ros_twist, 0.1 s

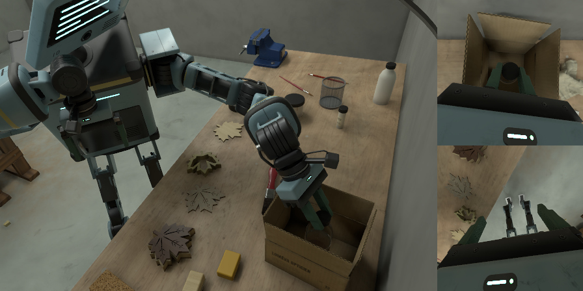R 365 13 239, 0 0 -100, 0 -100 0, 110. L 712 441 154, 50 29 -81, 50 -87 0, 33. Camera 1049 144 751, -73 19 -66, 33 94 -9

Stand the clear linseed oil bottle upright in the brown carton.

right_twist: {linear: {x: 0.000, y: 0.000, z: 0.000}, angular: {x: 0.00, y: 0.00, z: 0.00}}
right_gripper: {position: 0.110}
left_twist: {linear: {x: 0.000, y: 0.000, z: 0.000}, angular: {x: 0.00, y: 0.00, z: 0.00}}
left_gripper: {position: 0.000}
